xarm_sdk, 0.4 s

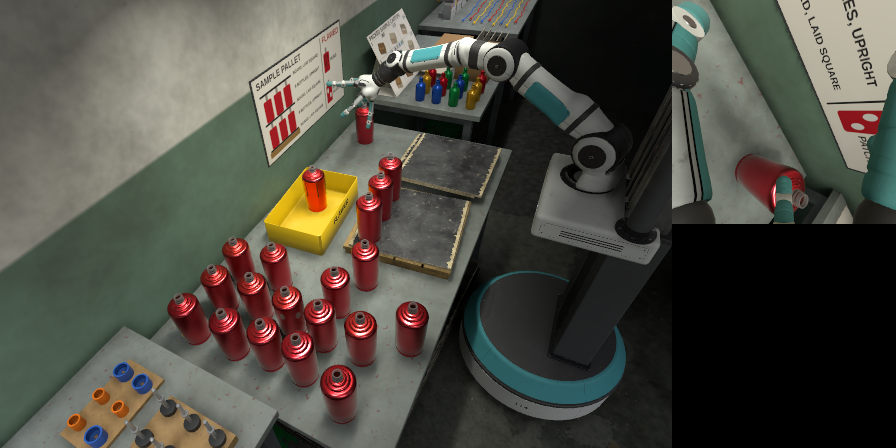R 922 -169 274, 74 19 -65, 25 -97 0, 158, tips 0 -88 147, 113 -37 129, 52 72 146, -52 72 146, -112 -37 129. Base. Camera 207 1151 1040, 39 -62 -69, -88 -47 -8
arm.set_servo_cartesian([921.6, -169.1, 274.0, 179.6, -49.6, 14.8])
arm.set_gripper_position(850)
arm.move_thumb(0.0, -88.2, 146.8)
arm.move_index(113.0, -36.9, 129.0)
arm.move_middle(52.1, 71.8, 146.2)
arm.move_ring(-52.2, 71.6, 146.1)
arm.move_little(-112.2, -36.6, 129.4)
base.move(0.0, 0.0, 0.0)

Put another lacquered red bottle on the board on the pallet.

arm.set_servo_cartesian([923.3, -270.2, 279.7, 179.9, -51.1, 1.7])
arm.move_thumb(0.0, -87.9, 146.9)
arm.move_index(113.5, -37.1, 128.5)
arm.move_middle(52.2, 71.7, 146.3)
arm.move_ring(-52.2, 71.5, 146.1)
arm.move_little(-112.5, -36.7, 129.1)
base.move(0.1, 0.0, 0.0)
